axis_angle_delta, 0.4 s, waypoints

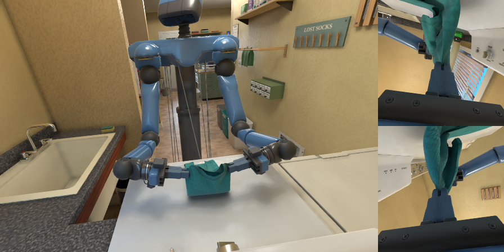R 606 -88 1069, 14 98 -14, -99 15 6, 3. L 610 79 1071, 11 -98 -14, 99 12 -6, 3. Base. Camera 1113 -103 1478, -91 7 -40, 11 99 -7

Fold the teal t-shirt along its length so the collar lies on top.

right position: -1.3 0.0 1.0; rotation: 0.22 -0.90 0.38 5.9; gripper: 0.1
left position: -1.4 0.1 1.0; rotation: -0.26 -0.94 -0.22 6.1; gripper: 0.2
base: 0.0 0.0 0.0
